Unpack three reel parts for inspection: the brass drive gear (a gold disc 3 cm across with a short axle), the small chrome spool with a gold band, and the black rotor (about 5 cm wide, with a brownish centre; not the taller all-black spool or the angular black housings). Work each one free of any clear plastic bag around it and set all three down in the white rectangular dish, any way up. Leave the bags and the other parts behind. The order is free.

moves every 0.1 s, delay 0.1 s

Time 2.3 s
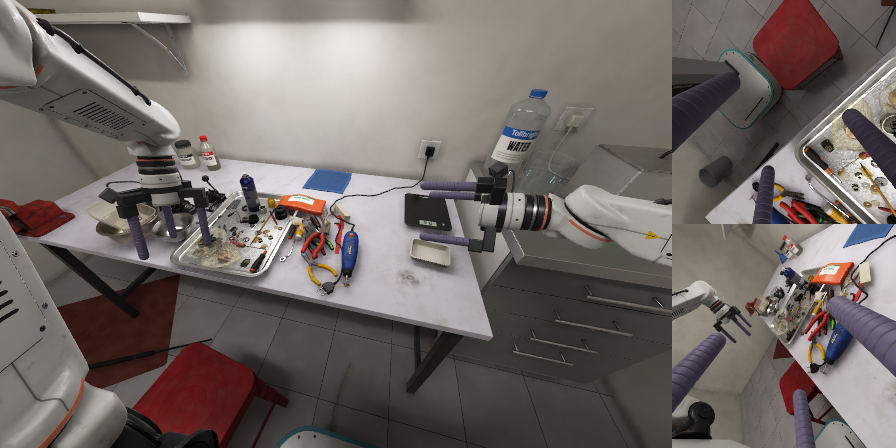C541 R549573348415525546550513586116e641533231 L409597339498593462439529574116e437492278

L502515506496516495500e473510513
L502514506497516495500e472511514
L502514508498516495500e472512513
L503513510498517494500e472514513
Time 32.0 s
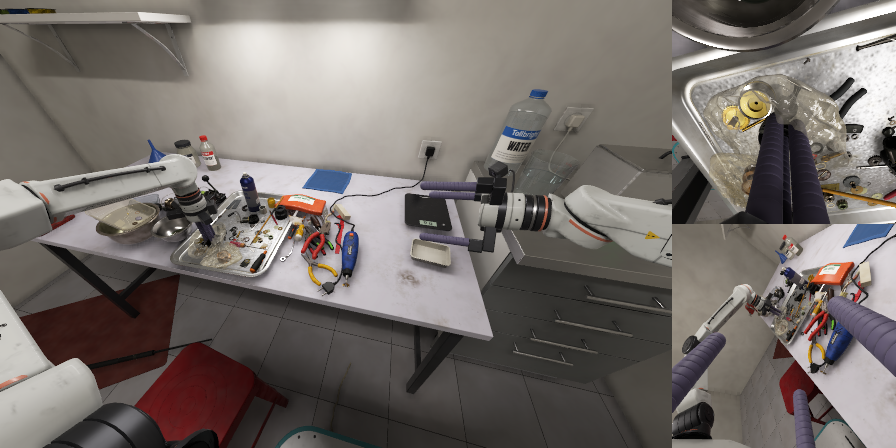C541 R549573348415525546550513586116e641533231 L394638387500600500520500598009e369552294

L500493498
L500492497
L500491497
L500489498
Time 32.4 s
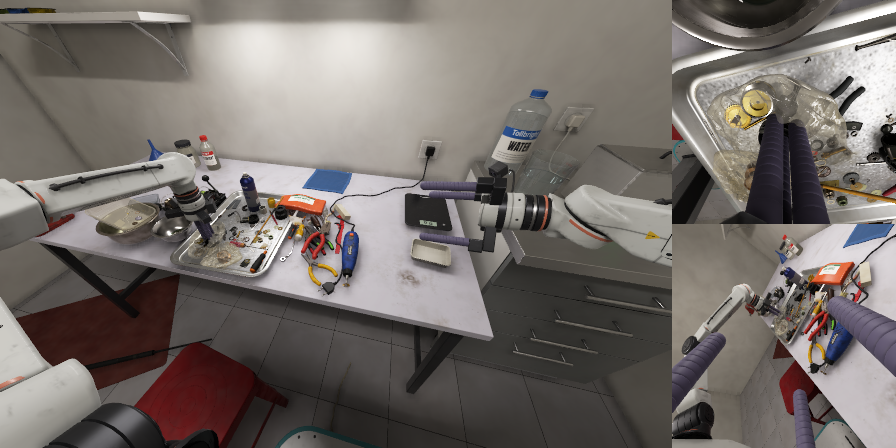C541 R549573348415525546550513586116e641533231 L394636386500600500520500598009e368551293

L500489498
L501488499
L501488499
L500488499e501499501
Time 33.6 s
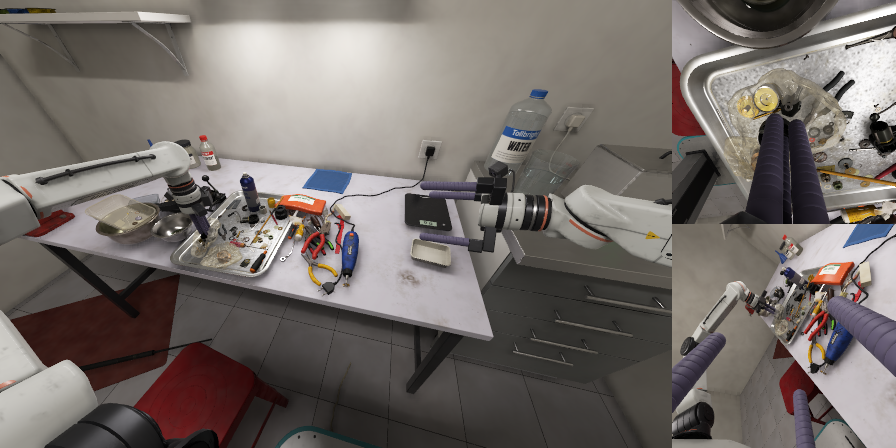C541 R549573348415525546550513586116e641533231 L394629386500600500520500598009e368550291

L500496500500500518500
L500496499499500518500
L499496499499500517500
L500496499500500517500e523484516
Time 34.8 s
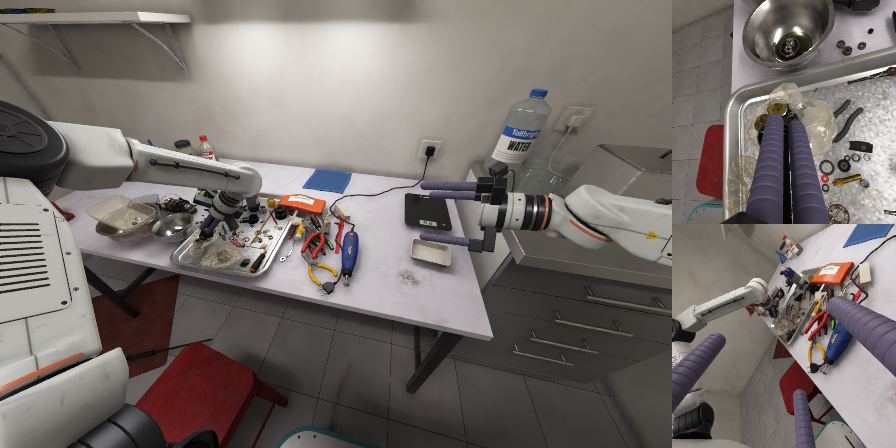C541 R549573348415525546550513586116e641533231 L394626386429571498513516598009e400529311

L501497499500500510500
hold
hold
hold
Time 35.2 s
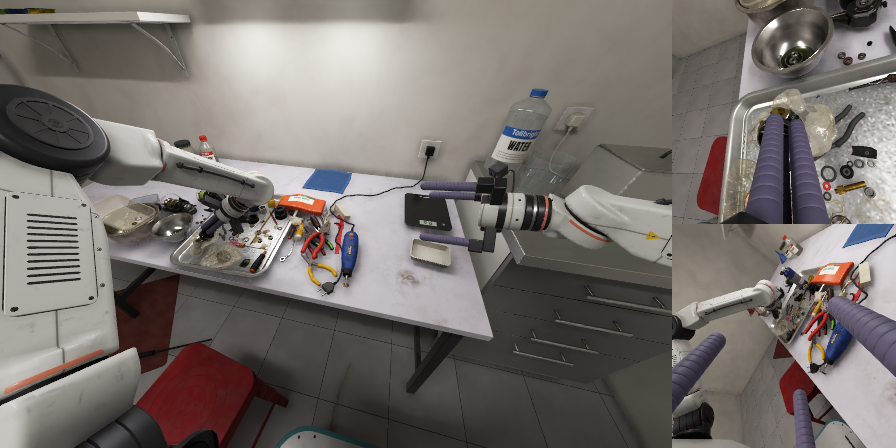C541 R549574348415525546550513586116e640533230 L394625386421561498511518598009e409528315

hold
hold
hold
L499500499
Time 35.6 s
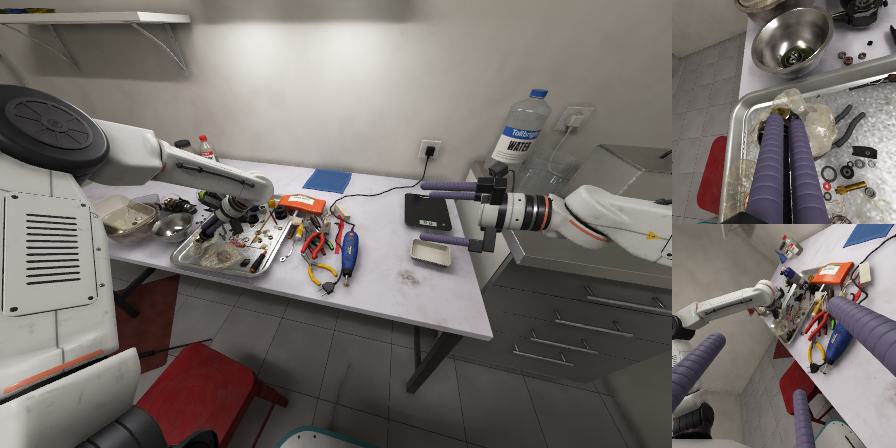C541 R549573348415525546550513586116e641533231 L394626386421562498511518598009e409528315

hold
R500499499
hold
hold
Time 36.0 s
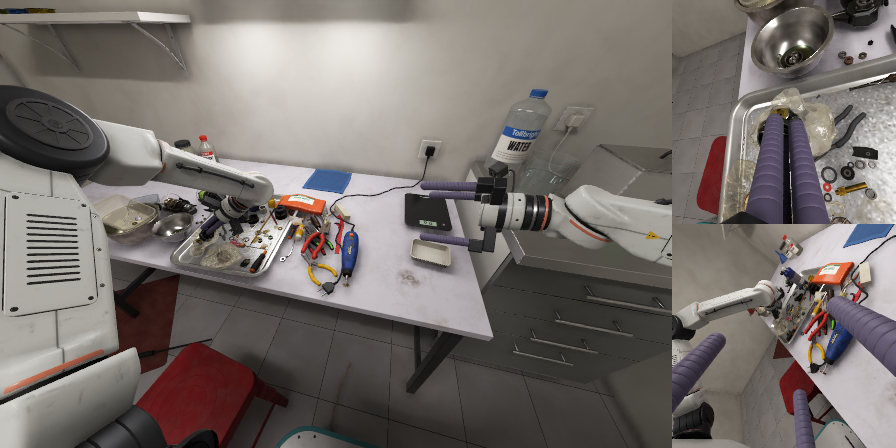C541 R549573348415525546550513586116e641533231 L394626386421562498511518598009e409528315

L500493499
L499488498
L499485498
L500485498
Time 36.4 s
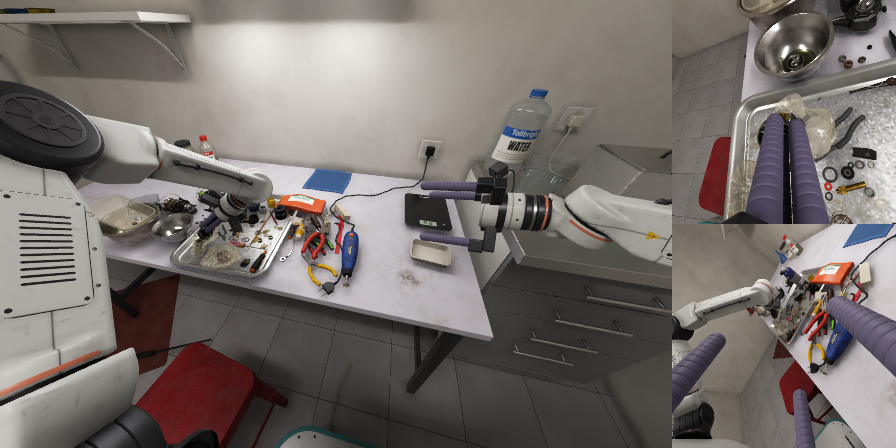C541 R549573348415525546550513586116e641533231 L394623385421562498511518598009e409527314

L500486498e499497497
L500487498
L499492498
L500496499
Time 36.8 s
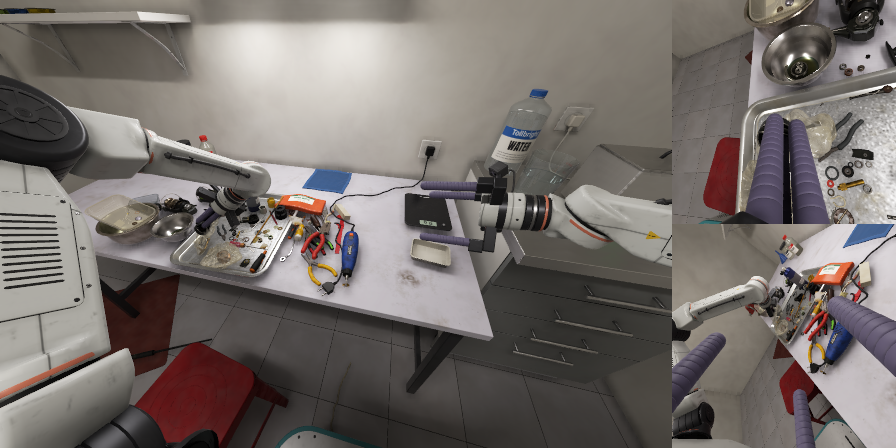C541 R549573348415525546550513586116e641533231 L394617385421562498511517598009e408524312

hold
hold
hold
L500503499500500497500
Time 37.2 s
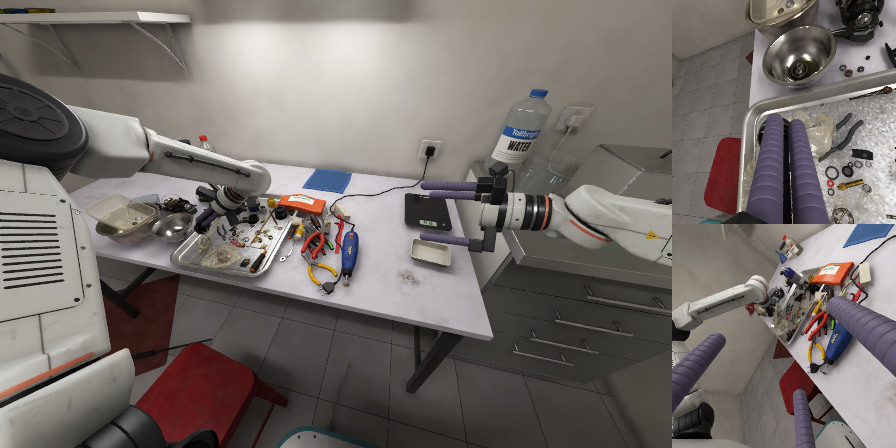C541 R549573348415525546550513586116e641533231 L394617385421562498511518598009e408524312

L501507499500500495500
L501509499500500494500
L501508499500500493500
L501508499501500493500
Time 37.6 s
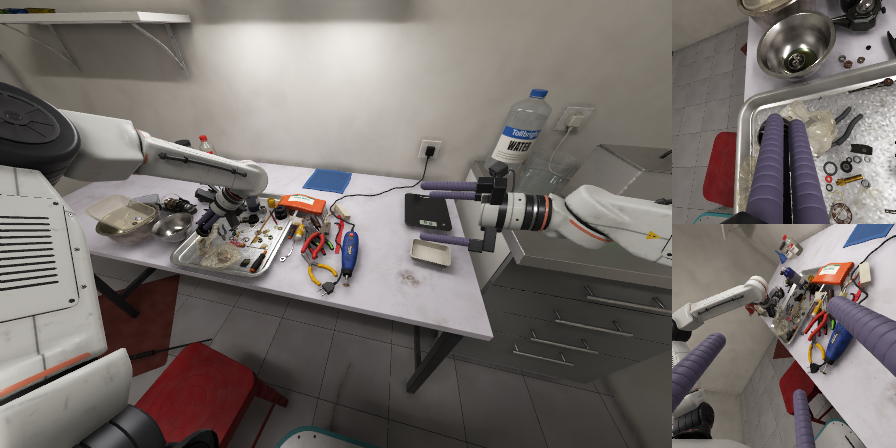C541 R549573348415525546550513586116e641533231 L394621385426567497512517598009e405525311

L501508499501500494500
L501509499500500494500
L502508499500500493500e487510499
L501508499501500493500
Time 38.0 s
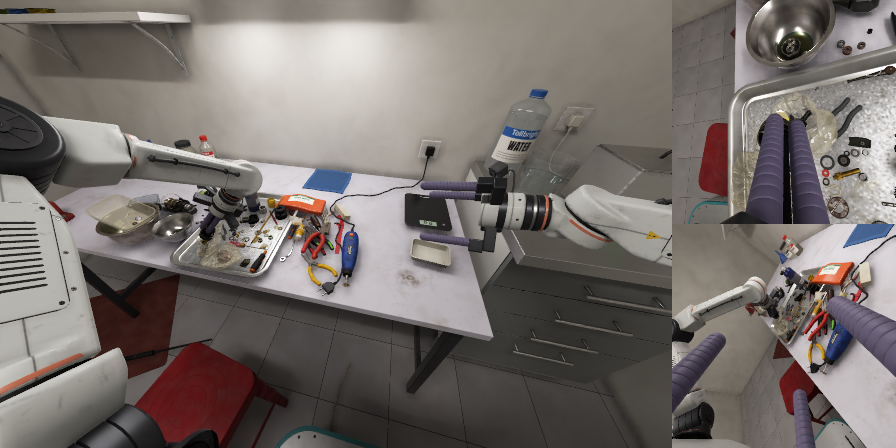C541 R549573348415525546550513586116e641533231 L395625385433574498514515598009e400527310

L501508499501500494500
hold
hold
L500499499
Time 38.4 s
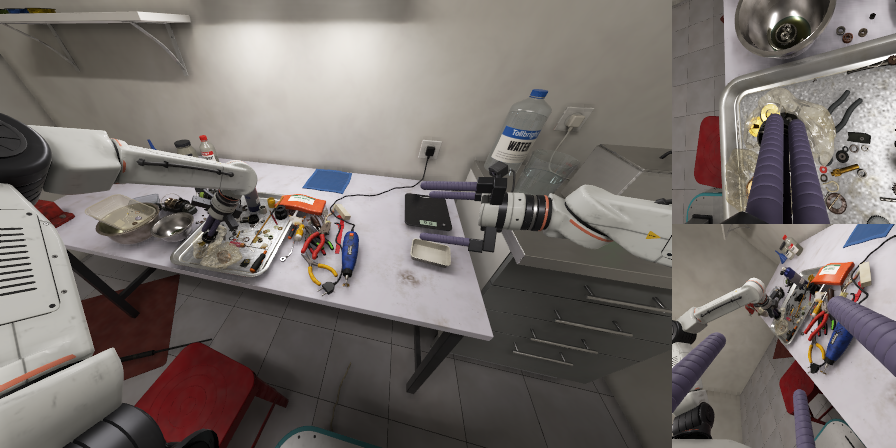C541 R549573348415525546550513586116e641533231 L395628385438579498514514598009e396530309

hold
hold
L499497498
L498496496
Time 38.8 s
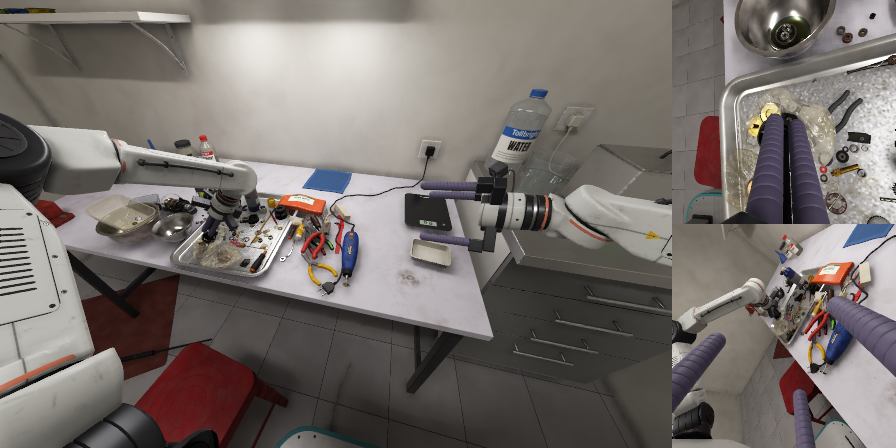C541 R549573348415525546550513586116e641533231 L395628385438579498514514598009e395530309

L498495495
L499494496
L499493498
L499492498
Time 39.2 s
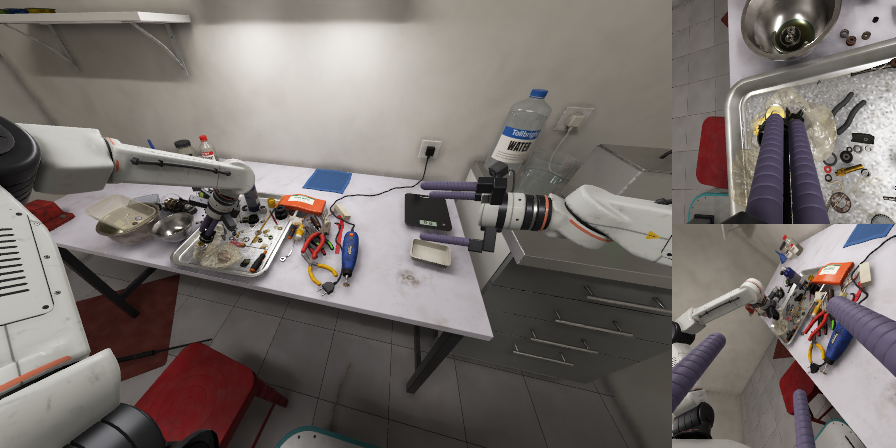C541 R549573348415525546550513586116e641533231 L394626384438579498514514598009e394529307

L499491499
L500492499
L500495499
hold
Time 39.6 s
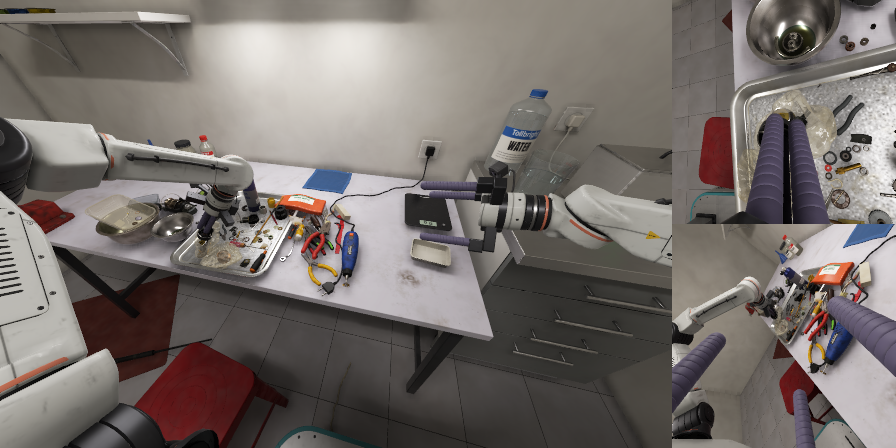C541 R549573348415525546550513586116e641533231 L394623384438579498514514598009e394528306

hold
hold
hold
hold
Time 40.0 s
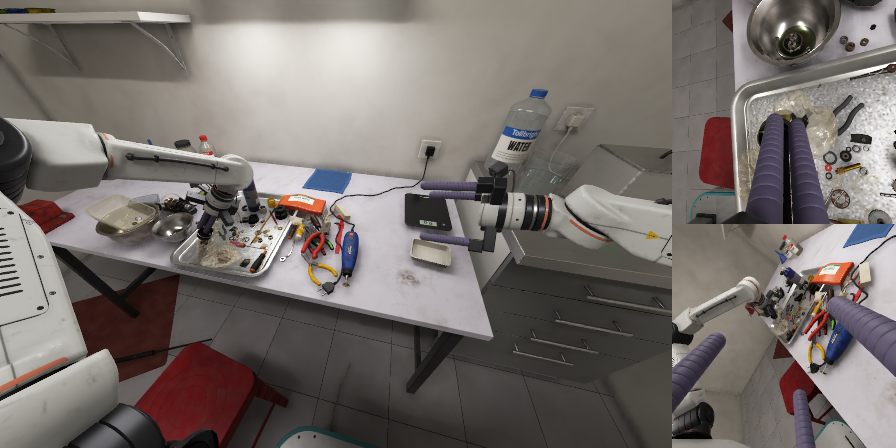C541 R549573348415525546550513586116e641533231 L394623384438579498514514598009e394528306

hold
hold
hold
hold
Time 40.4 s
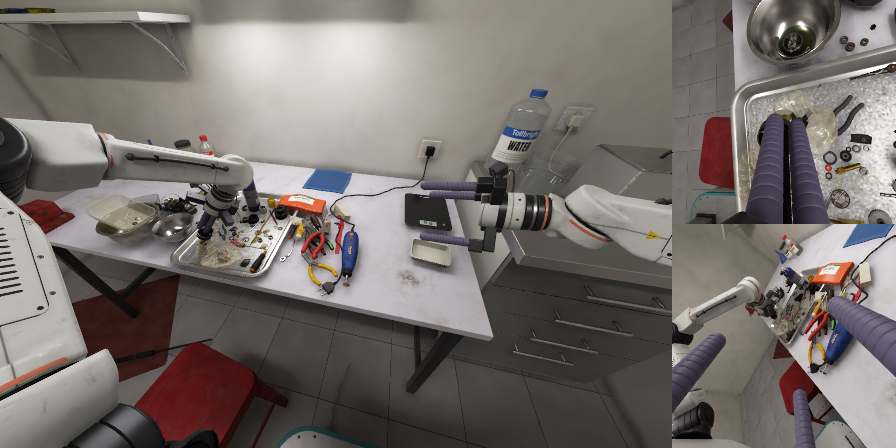C541 R549573348415525546550513586116e641533231 L394623384438579498514514598009e394528306

hold
hold
hold
hold
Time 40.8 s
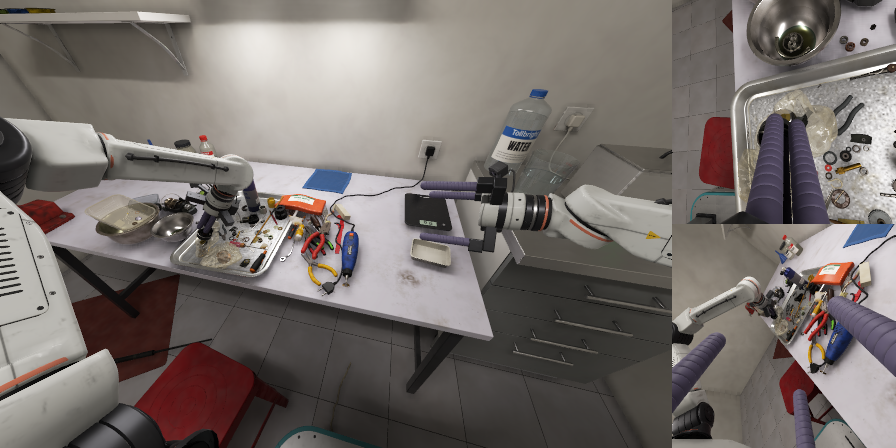C541 R549573348415525546550513586116e641533231 L394623384438579498514514598009e394528306

hold
hold
hold
hold
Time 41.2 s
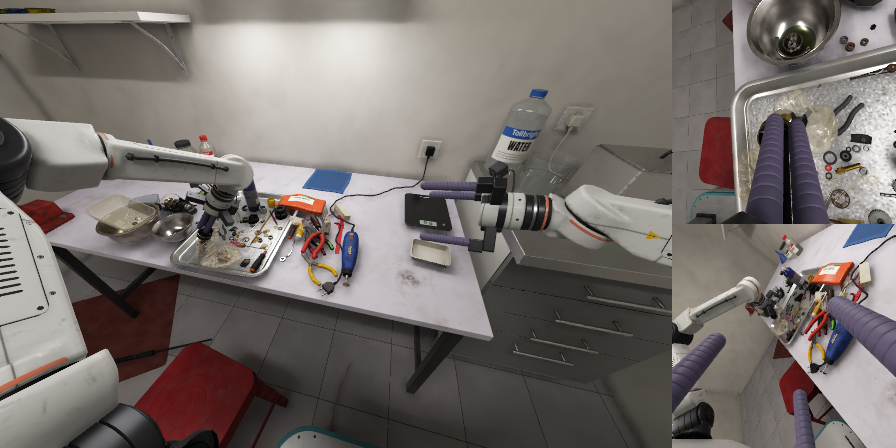C541 R549573348415525546550513586116e641533231 L394623384438579498514514598009e394528306

L501502500494498499500
L501505500489497498500
L502507501487496497500
L502507501487495497500e517515522
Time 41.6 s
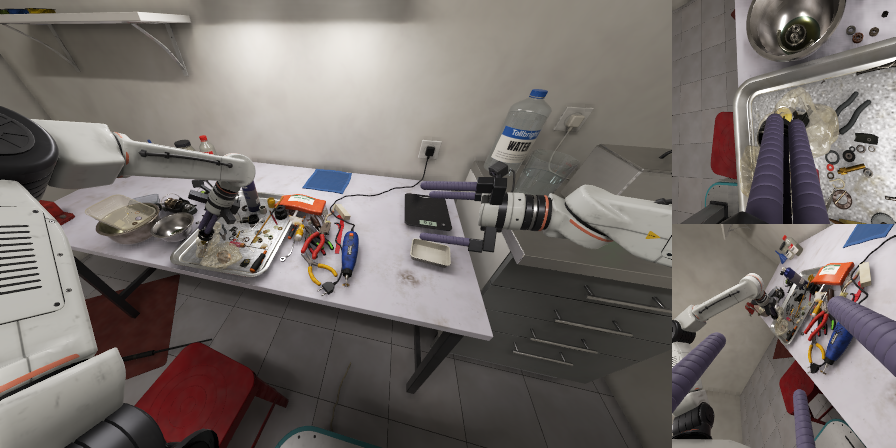C541 R549573348415525546550513586116e641533231 L394625384440579488512524596009e398529309

L502507501487495498500e518518523
L502506501487496498500
L501506500487496498500
L501505500486495498500
